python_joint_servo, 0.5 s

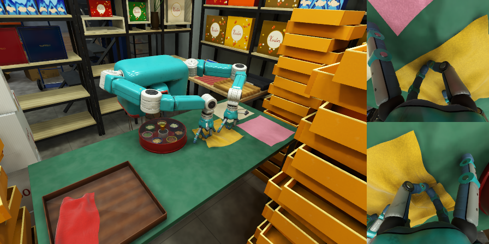R joints 95 8 -79 66 -91 83 70, 457 80 10, 1 0 -100, -99 -11 -1, 0, tips 0 -7 120, 79 0 121, 0 4 119, -85 0 118. L joints 77 63 -74 105 -91 82 64, 467 262 13, 0 0 -100, 99 10 0, 0, tips 0 6 123, 96 0 109, 0 -7 124, -96 0 109. Torso joints 321. Base. Camera 1097 -560 648, -68 52 -52, 59 81 4
right.servo_j([1.653, 0.134, -1.377, 1.151, -1.589, 1.456, 1.223])
right.gripper.move(0.000)
right.move_thumb(0.000, -0.007, 0.120)
right.move_index(0.079, 0.000, 0.121)
right.move_middle(0.000, 0.004, 0.119)
right.move_ring(-0.085, 0.000, 0.118)
left.servo_j([1.347, 1.106, -1.292, 1.833, -1.597, 1.428, 1.114])
left.gripper.move(0.000)
left.move_thumb(0.000, 0.006, 0.123)
left.move_index(0.096, 0.000, 0.109)
left.move_middle(0.000, -0.007, 0.124)
left.move_ring(-0.096, 0.000, 0.109)
torso.move(0.321)
base.move(0.000, 0.000, 0.000)

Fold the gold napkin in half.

right.servo_j([1.657, 0.137, -1.374, 1.156, -1.583, 1.462, 1.226])
right.gripper.move(0.016)
right.move_thumb(0.000, -0.023, 0.122)
right.move_index(0.093, 0.000, 0.112)
right.move_middle(0.000, 0.021, 0.121)
right.move_ring(-0.094, 0.000, 0.111)
left.servo_j([1.353, 1.110, -1.288, 1.836, -1.588, 1.435, 1.114])
left.gripper.move(0.029)
left.move_thumb(0.000, 0.024, 0.124)
left.move_middle(0.000, -0.026, 0.124)
